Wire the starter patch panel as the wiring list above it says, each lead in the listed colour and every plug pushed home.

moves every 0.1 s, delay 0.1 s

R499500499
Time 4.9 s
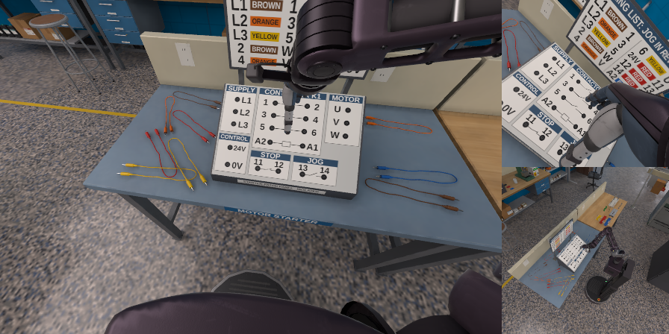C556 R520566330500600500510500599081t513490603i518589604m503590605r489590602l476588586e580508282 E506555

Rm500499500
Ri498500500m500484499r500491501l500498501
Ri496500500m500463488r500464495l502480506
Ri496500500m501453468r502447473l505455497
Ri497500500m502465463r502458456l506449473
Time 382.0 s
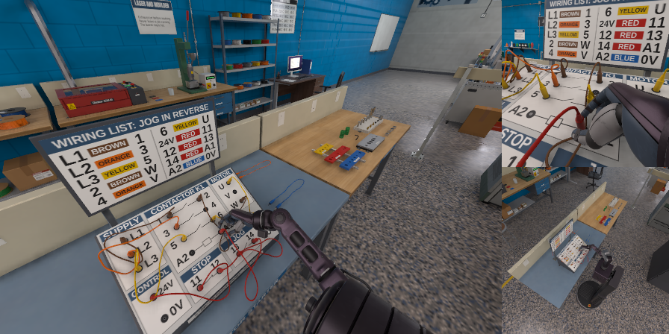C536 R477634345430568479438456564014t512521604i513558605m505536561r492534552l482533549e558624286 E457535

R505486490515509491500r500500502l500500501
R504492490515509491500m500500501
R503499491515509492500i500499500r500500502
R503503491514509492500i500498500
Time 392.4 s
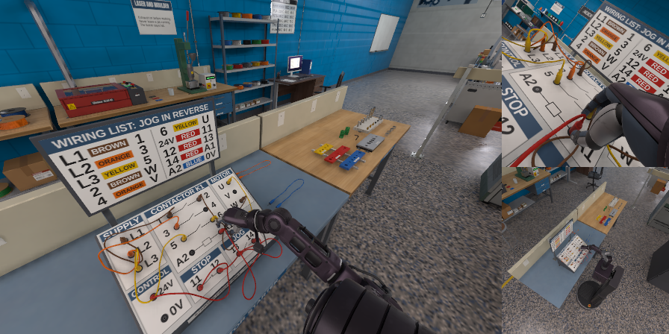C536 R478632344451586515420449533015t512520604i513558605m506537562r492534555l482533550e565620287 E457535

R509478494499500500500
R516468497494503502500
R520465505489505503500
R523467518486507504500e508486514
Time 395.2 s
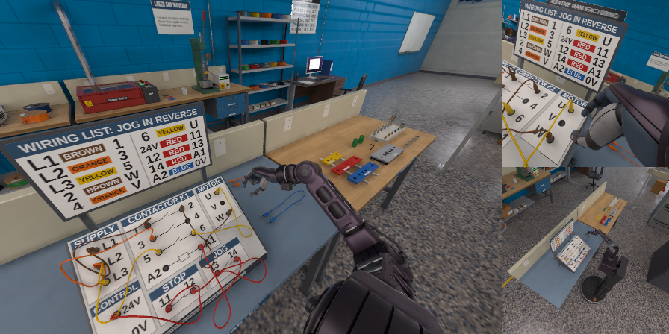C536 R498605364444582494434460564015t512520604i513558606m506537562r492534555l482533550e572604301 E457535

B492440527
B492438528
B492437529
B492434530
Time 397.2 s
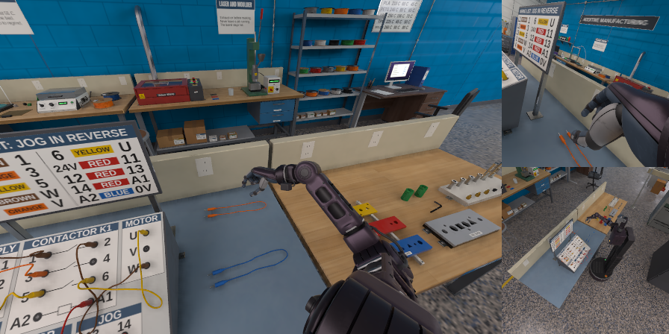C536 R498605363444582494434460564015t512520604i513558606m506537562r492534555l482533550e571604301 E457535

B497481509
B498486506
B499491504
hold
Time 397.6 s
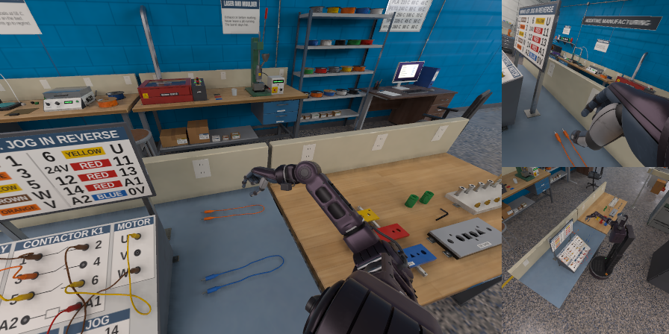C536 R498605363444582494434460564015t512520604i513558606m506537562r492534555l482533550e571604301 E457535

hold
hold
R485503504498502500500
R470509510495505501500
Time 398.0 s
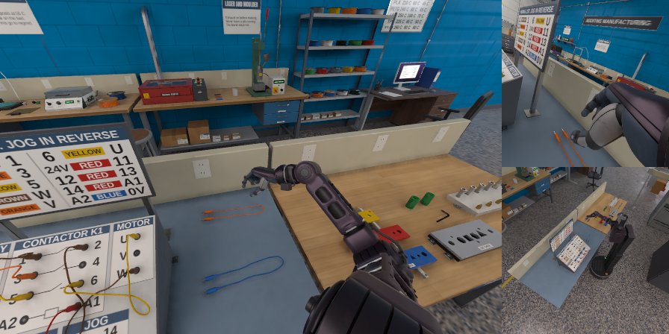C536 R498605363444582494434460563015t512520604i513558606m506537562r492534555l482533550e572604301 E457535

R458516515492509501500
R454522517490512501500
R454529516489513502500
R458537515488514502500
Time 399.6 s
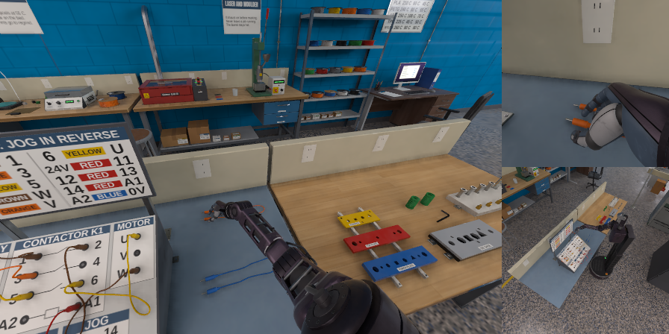C536 R457658379434574488482500598015t512520604i513558606m506537562r492534555l482533550e528620305 E457535

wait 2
R501499499
hold
R501499499
hold
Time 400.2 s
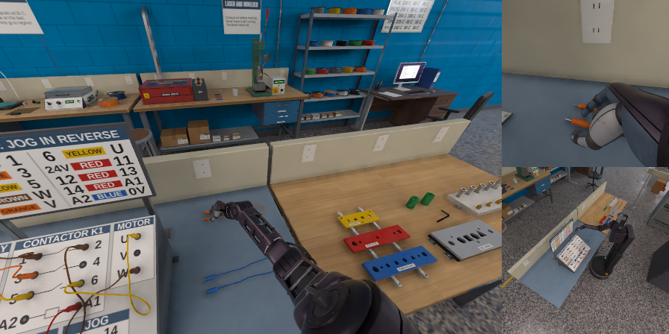C536 R457658379434574488483500598015t512520604i513558606m506537562r492534555l482533550e528620305 E457535

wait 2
R496506506502500501500t500501500
R491512511504500502500i500498500
R490516512i500499500
R493516508503500501500i500498500
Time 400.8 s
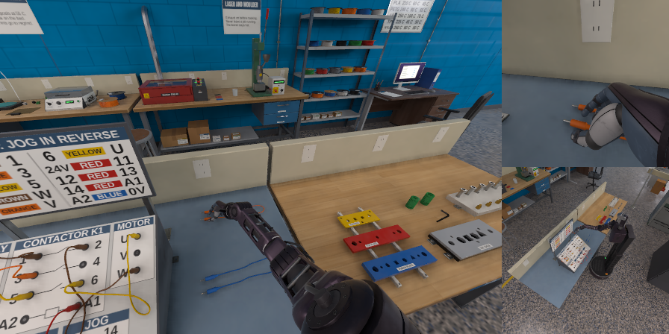C536 R456660381433573490483497598014t513521604i513558606m506537562r492534555l482533550e525619307 E457535

R497515504i499500500
R499514500
R499508499
hold
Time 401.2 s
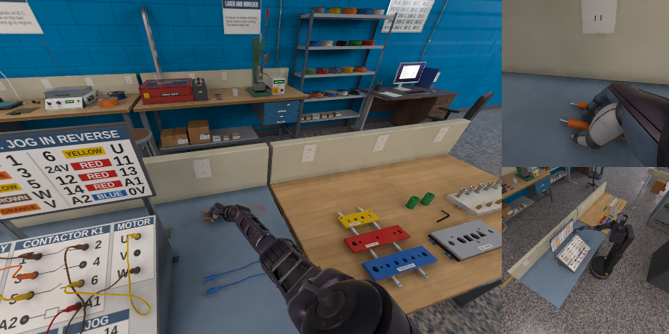C536 R454666384432573492483495598013t514521604i512557606m506537562r492534555l482533550e519616309 E457535

R499505498t497503500i500494500
hold
Rt497504500i501493499
Rt497504500i501491499
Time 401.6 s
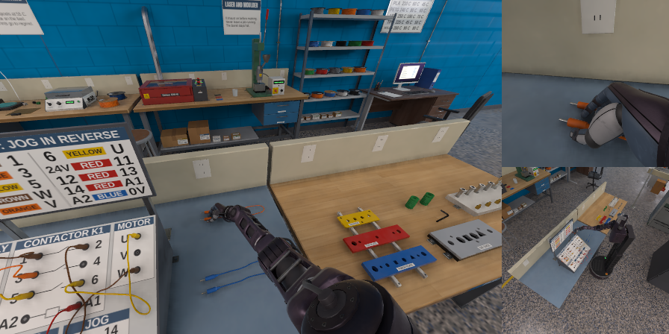C536 R454666385431572492483494598011t515523604i512556606m506537562r492534555l482533550e518616310 E457535

Rt497504500
Rt497504500i501494500
Rt497504500i501494500
Rt497501499i500497499
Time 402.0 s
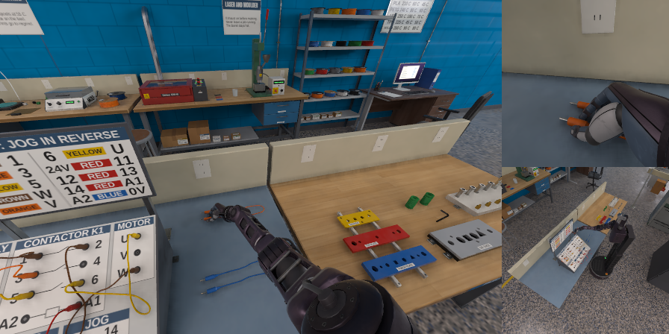C536 R454666385431572492483494598005t516526605i514549606m506537562r492534555l482533550e518616310 E457535

Rt497510497i501489496m500500499r500500499l500500499
Rt499519493i503481491m500500497r500500497l500500498
Rt499524490i504477488l501500498
Rt500523491m500500497l501501498
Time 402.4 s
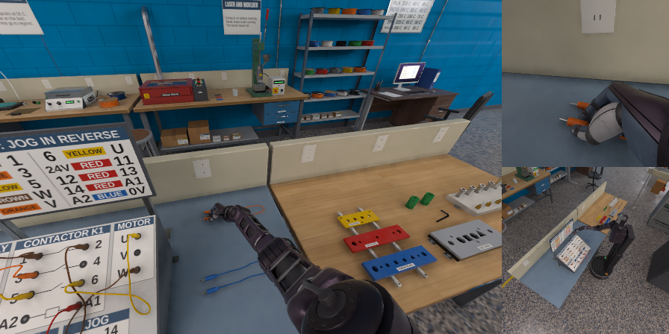C536 R454666385431572493483494598002t516527604i513547606m506537561r492534554l482533549e518616310 E457535

Ri505476488m500500497r500500498l501501498
Rr500500498
Rm500500497r500500498l500500498
hold
Rm500500498r500500498l500500498
R500502496m500500498r500500498
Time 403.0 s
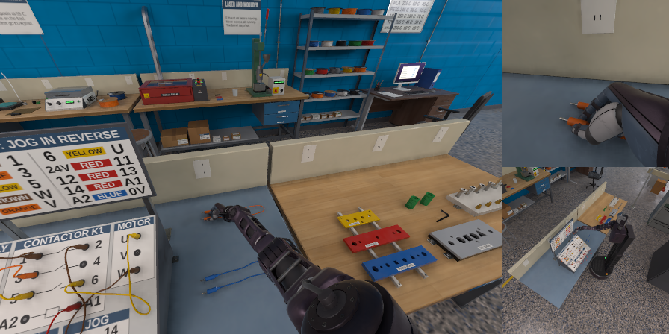C536 R454666385431572493483494598001t516528604i513547606m506537556r492534550l482534545e518616310 E457535

R499492492502498497500i504477489m500500498l500500498
R498480487505496495500
R496472484510494494500t500518493i504481491m500501499r500501499l500501499
R496472481514492493500t501520492i503479490
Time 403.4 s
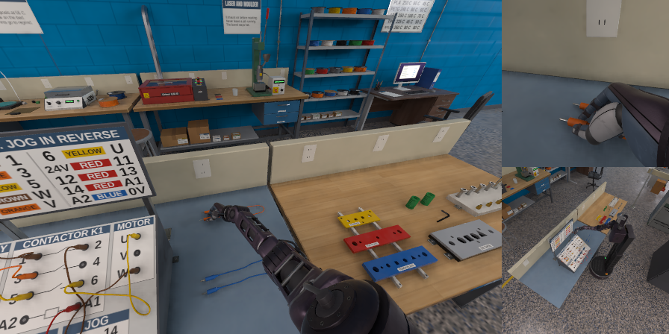C536 R454663382434575493480491598002t515528604i514547606m506537554r492534548l482534543e523618307 E457535

R496474479516491491500i504478490
R496476478516491491500r500501499
R495477478516490491500
R495478477515490491500
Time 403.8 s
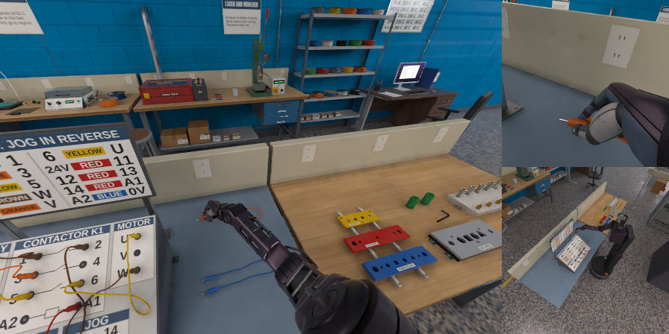C536 R453653375444583503467475591002t515528604i514547606m506538553r492535548l482535543e529622302 E457535

R495478477515490491500t502518493i504481491r499501499
R495479477515491491500t501512496i502487495
R495479476516491491500t501509497i502490496m500500499
R495479476516490491500
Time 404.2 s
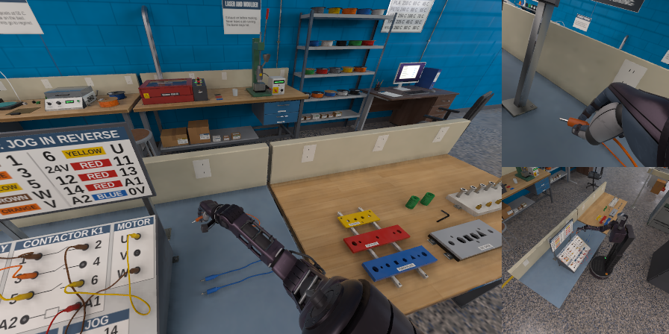C536 R451644366453587515452461578003t515527604i513547606m506538553r491536547l482535543e534624299 E457535

R496480476515490491500
R495480476515491491500
R495481475515491491500
R495481475516490491500
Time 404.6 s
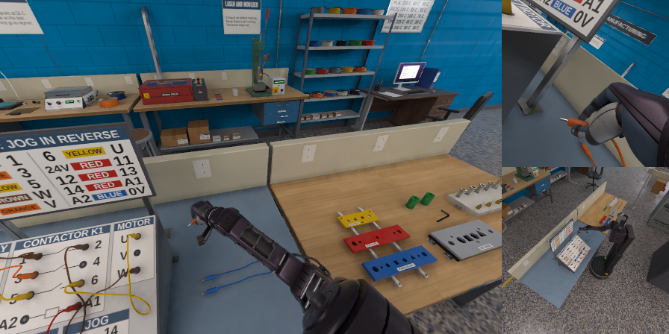C536 R450636357462588529437452561003t515527604i514547606m506538552r491536547l482535543e538624298 E457535

R495481475516490491500
R495481476515490491500
R494482475515491491500
R494482475515491491500
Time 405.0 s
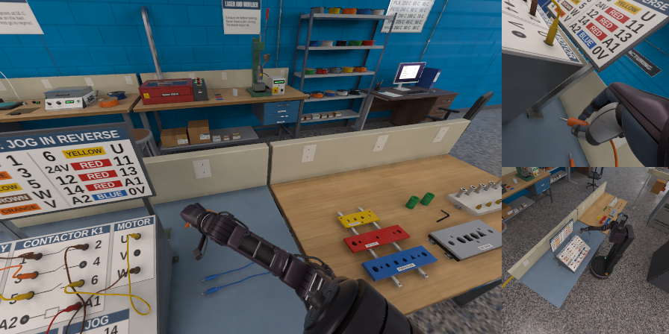C536 R448628348468584543424450541003t515527604i514547606m506538552r491536547l482535543e541623299 E457535

R494482475516491491500
R494482476516490491500
R493483476515490491500
R492484475515491491500
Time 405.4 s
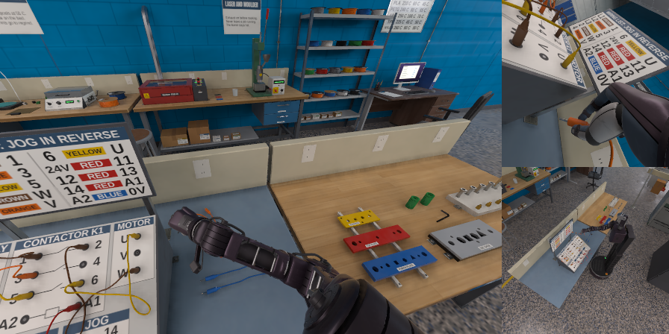C536 R446621339471577558414453519003t515527604i514547606m506538552r491536547l482535543e541622301 E457535

R491484475516491491500
R490484475516491491500
R489485475515491491500
R488486475515490491500
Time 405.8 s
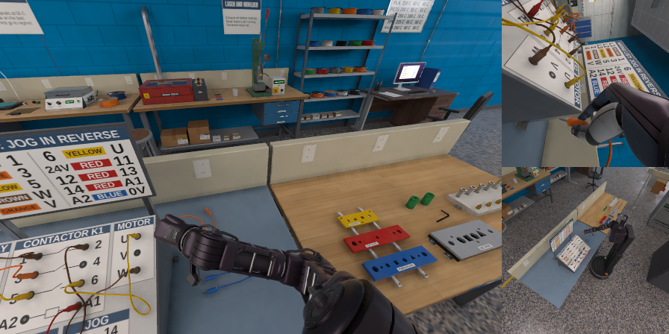C536 R443614329472566570407463498003t515527604i514547606m506538552r491536547l482535543e538620304 E457535

R486488476516490491500t502511497i501491497
R484491476516491491500
R481495478515491491500
R478498480515491491500
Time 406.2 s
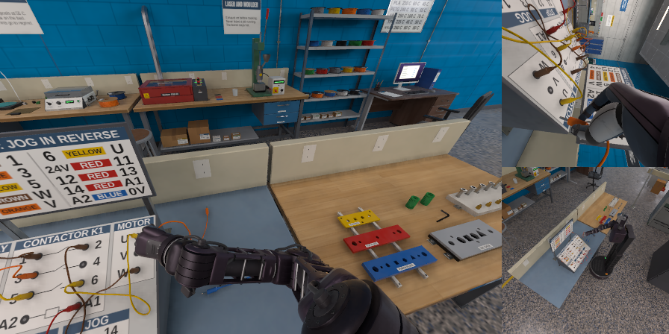C536 R438608320470552580405477479003t517527604i513548606m506538552r491536547l482535543e530619306 E457535

R475503483515491491500t499509497
R475508486515490491500
R476514492515490491500
R479518496515491491500
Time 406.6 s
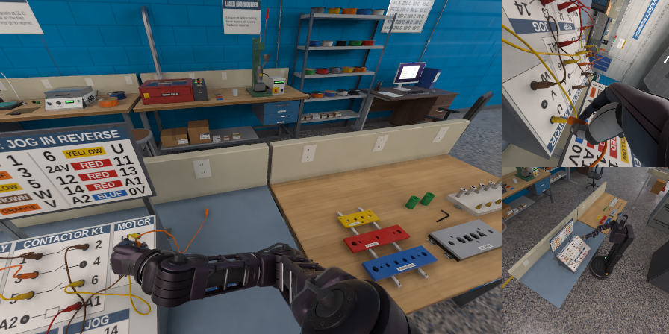C536 R429609313465539585407495464003t517527604i513548606m506538552r491536547l482535543e522618307 E457535

R484522502513493492500i502489496
R489522506509494494500t499512496i502487495m500500501
R495516506505496497500t497510497i502489496
hold
